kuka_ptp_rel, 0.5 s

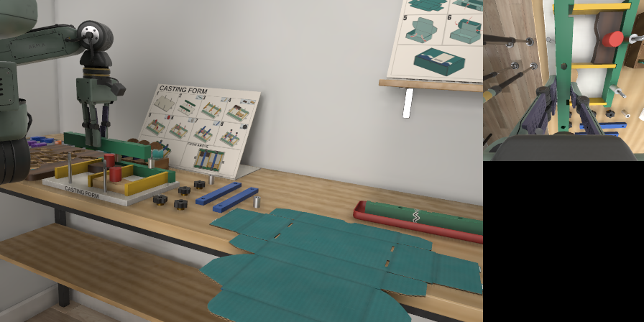R joints -77 109 54 129 -128 -103 -151, 513 24 992, 1 0 -100, 100 -3 1, 21. Torso joints 576. Base. Camera -207 -740 1173, 87 44 -22, 46 -89 6

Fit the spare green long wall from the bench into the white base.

PTP_REL {A1 -8.17, A2 -0.47, A3 -1.90, A4 2.26, A5 -1.57, A6 -0.16, A7 4.46}
GRIP(0.1)
